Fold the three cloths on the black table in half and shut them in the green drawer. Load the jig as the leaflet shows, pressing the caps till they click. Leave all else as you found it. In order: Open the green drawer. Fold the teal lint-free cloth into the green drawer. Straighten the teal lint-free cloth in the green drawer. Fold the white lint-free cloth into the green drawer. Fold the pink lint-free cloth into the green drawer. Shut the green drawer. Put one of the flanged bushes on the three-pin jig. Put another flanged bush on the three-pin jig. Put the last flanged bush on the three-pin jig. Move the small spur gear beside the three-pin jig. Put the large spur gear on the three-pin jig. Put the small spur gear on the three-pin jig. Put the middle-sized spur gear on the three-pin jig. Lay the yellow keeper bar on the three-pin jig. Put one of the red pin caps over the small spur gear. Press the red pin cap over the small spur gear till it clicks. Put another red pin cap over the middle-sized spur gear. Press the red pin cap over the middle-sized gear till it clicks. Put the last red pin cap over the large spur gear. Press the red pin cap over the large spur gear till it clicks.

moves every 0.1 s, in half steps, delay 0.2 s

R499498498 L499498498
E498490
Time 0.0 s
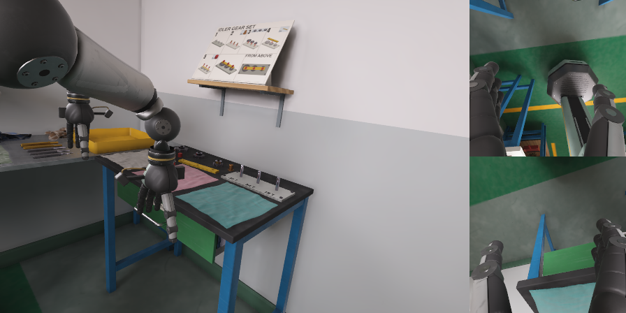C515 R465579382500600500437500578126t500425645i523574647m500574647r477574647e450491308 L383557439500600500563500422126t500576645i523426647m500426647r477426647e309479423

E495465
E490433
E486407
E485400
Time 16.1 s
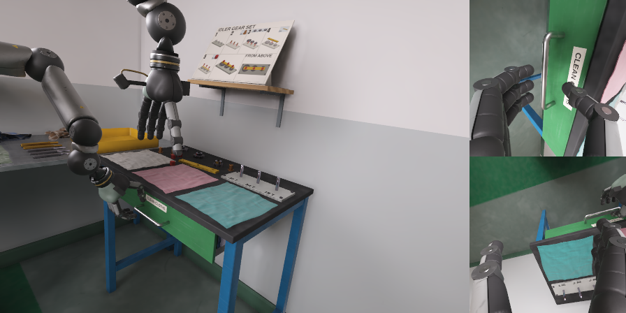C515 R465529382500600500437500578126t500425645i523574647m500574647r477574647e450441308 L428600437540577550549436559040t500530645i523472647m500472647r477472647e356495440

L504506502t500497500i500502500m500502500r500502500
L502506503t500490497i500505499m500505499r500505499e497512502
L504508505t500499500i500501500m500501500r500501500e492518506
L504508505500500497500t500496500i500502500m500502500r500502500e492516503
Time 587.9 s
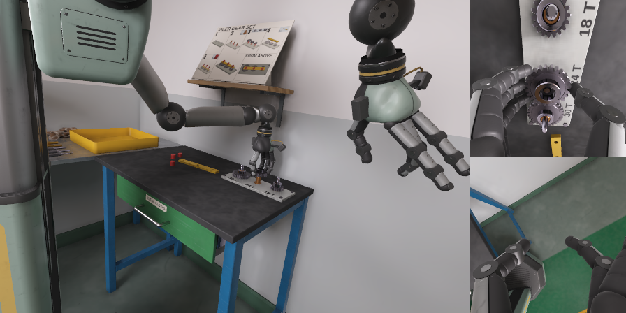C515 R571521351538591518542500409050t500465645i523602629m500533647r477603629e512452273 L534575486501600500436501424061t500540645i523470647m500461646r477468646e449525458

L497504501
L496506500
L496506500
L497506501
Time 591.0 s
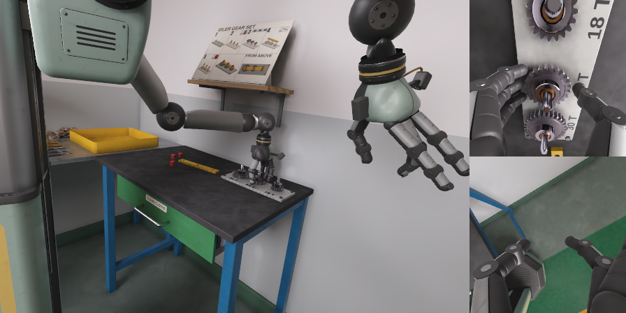C515 R571521351538591518542500409050t500465645i523602629m500533647r477603629e512452273 L534583487501600501436501424075t500547645i523461647m500454647r477458647e448525459

Lt500499500m500501500
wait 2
L496488503
L496476503499500502500
L494466504
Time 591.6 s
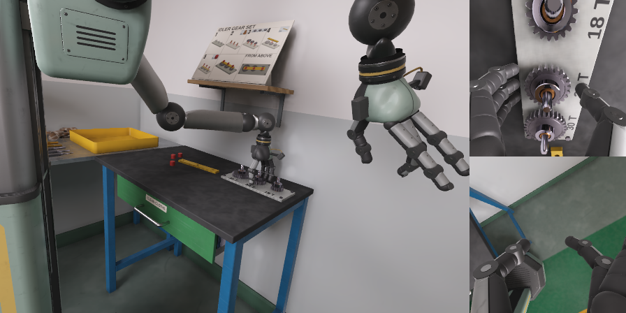C515 R571521351538591518542500409050t500465645i523602629m500533647r477603629e512452273 L534583487501600501436501424080t500549645i523453647m500452647r477452647e448525459

L489462508
L477468518
L467478526
L455488535
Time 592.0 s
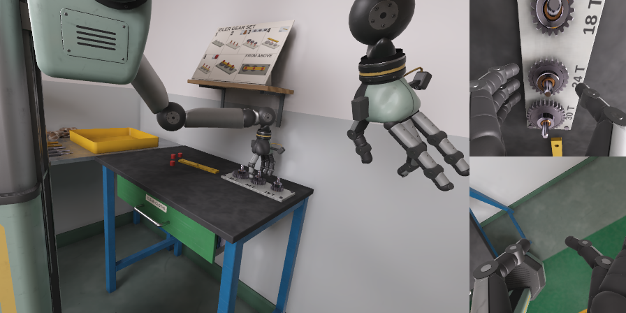C515 R571521351538591518542500409050t500465645i523602629m500533647r477603629e512452273 L533577488500600500436500423080t500549645i523453647m500452647r477452647e448525459

L447492542
L447494542
L449498539500498500500
L450500537
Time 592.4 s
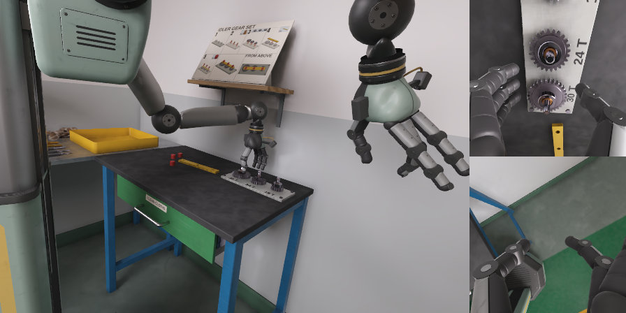C515 R571521351538591518542500409050t500465645i523602629m500533647r477603629e512452273 L524573495501600500436500424080t500549645i523453647m500452647r477452647e443528459

L450500535
L451500534501498503500
L451498534t500498500i500501500m500502500r500502500
L448500532500496500500t500495500i500505500m500505500r500505500
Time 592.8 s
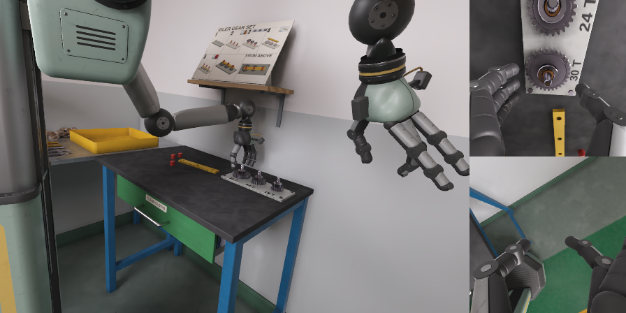C515 R571521351538591518542500409050t500465645i523602629m500533647r477603629e512452273 L514573503501600500436500423080t500549645i523453647m500452647r477452647e438531458

L445500528500494500500t500491500i500508500m500508500r500509500
L444502525500494500500t500489500i500511500m500511500r500511500
L445502524500496500500t500491500i500512500m500512500r500512500
L443504523500496500500t500491500i500505500m500506500r500505500
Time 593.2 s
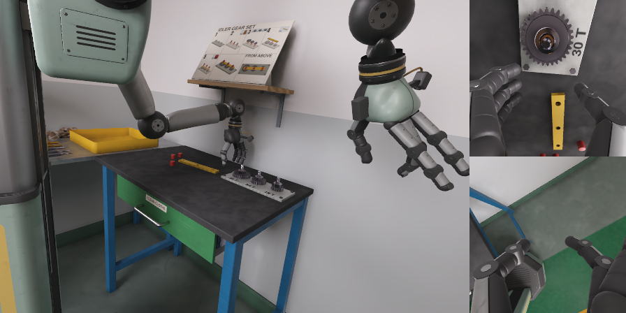C515 R571521351538591518542500409050t500465645i523602629m500533647r477603629e512452273 L503573510500600500439500421072t500546645i523456647m500456647r477456647e432534458

L443504523500494500500t500496500i500505500m500505500r500505500
L443506523t500495500i500504500m500504500r500503500
L443506523500496500500i500502500m500502500r500502500
L443506523500494500500t500487498i500507499m500507499r500507499
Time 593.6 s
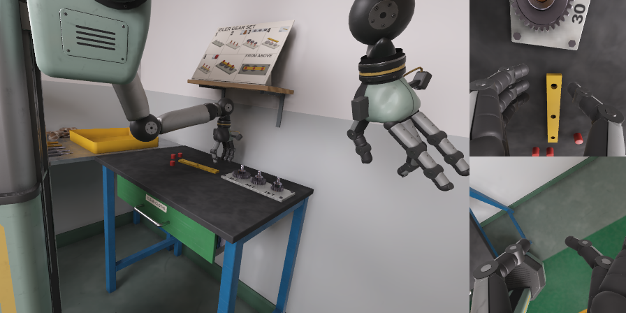C515 R571521351538591518542500409050t500465645i523602629m500533647r477603629e512452273 L491574515501600500442500419053t500536645i523465647m500466647r477466647e427536456

L445506524500494500500t500498500i500501500m500501500r500501500
L446510526499494502500
L448512527500494500500
L451512525502494501500i500499500r500499500e489502499
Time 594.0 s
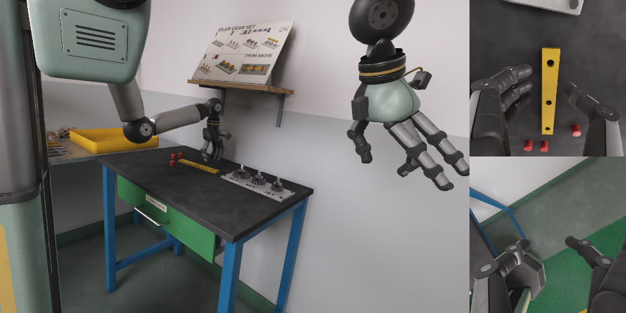C515 R571521351538591518542500409050t500465645i523602629m500533647r477603629e512452273 L479575520501600500445500417041t500529644i523471646m500471646r477471646e422538454

L458512521e491502500
L469508516500496500500
L478506513
L487502507
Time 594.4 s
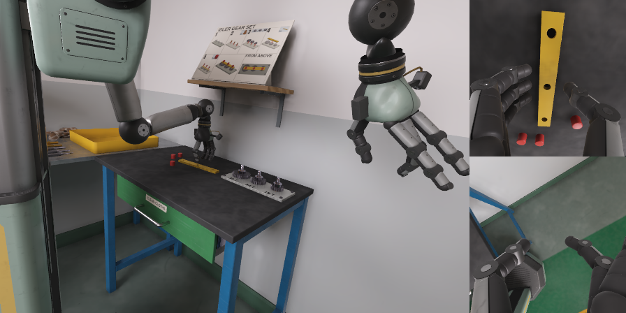C515 R571521351538591518542500409050t500465645i523602629m500533647r477603629e512452273 L469578525500600500448500415045t500532645i523469647m500469647r477469647e419539453

hold
hold
hold
L500500500t500497500i500504500m500504500r500503500
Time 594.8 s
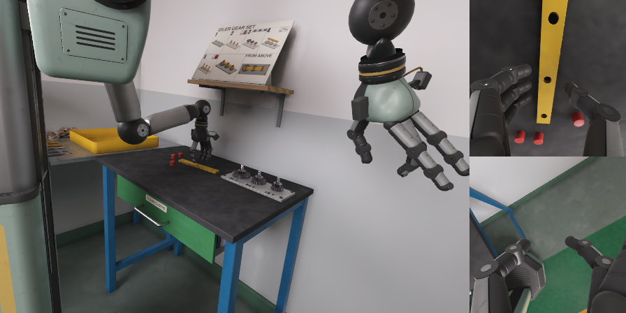C515 R571521351538591518542500409050t500465645i523602629m500533647r477603629e512452273 L466579526500600500449500414045t500532645i523469647m500469647r477469647e418539453

L501502498i500502500m500502500r500502500
L504504497t500487497i500507499m500507499r500507499
L505508496500502500500t500498500i500502500m500502500r500502500
L505508496t500493498i500505499m500505499r500504499
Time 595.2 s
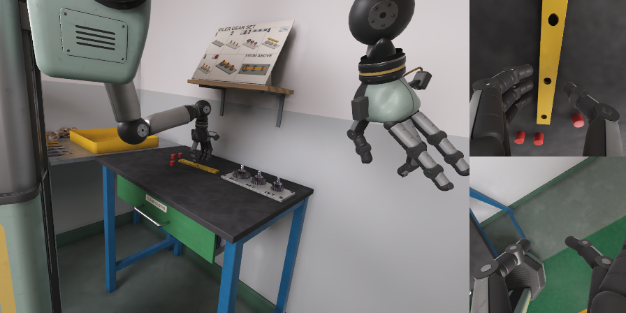C515 R571521351538591518542500409050t500465645i523602629m500533647r477603629e512452273 L466579526500600500449500414042t500531645i523471647m500471647r477470647e418539453

L504508497501502498500t500504501i500499500m500499500r500500501
L503508499t500503501
L501510498
L498510499
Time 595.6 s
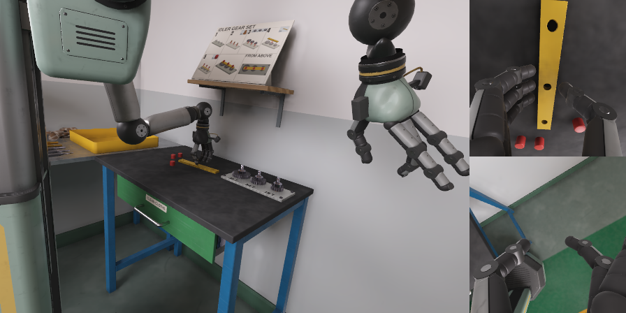C515 R571521351538591518542500409050t500465645i523602629m500533647r477603629e512452273 L468581525500600501448501415032t500525644i523475646m500475646r477474646e418539453

L498510499
L497510501
L497508501
L499506502
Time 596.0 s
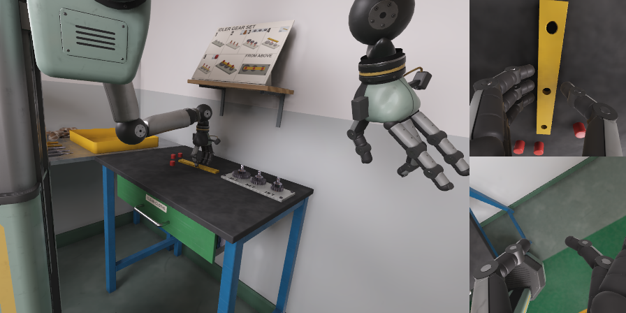C515 R571521351538591518542500409050t500465645i523602629m500533647r477603629e512452273 L468584525500600501448501415037t500528645i523473646m500473646r477473647e417539453

hold
L497500501
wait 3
L498502499
hold
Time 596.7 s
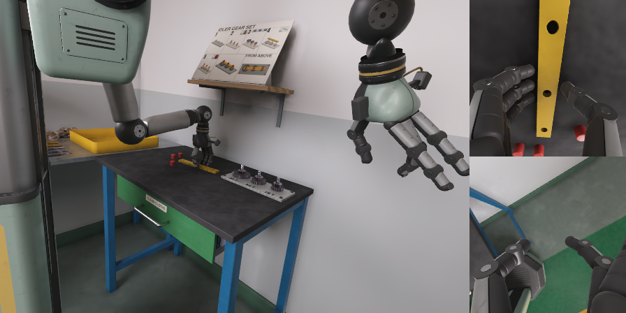C515 R571521351538591518542500409050t500465645i523602629m500533647r477603629e512452273 L468585525501600501448501415037t500528645i523473646m500473646r477473647e416540453

L497502501
L497502501
L497504501
hold
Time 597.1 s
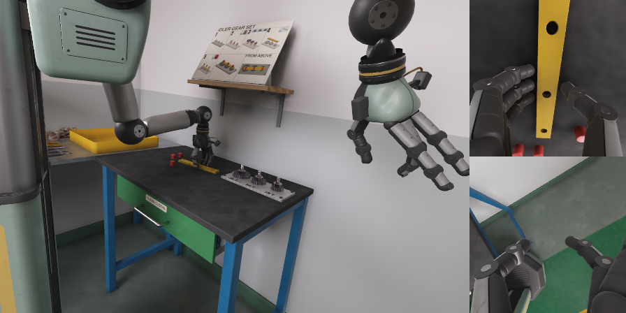C515 R571521351538591518542500409050t500465645i523602629m500533647r477603629e512452273 L468585525501600501448501415037t500528645i523473646m500473646r477473647e416540453

L497504501
Lt500498500i500501500m500501500r500503499
L497502501t500495500i500504500m500504500r500506499
hold
Li500504500m500504500r500505500
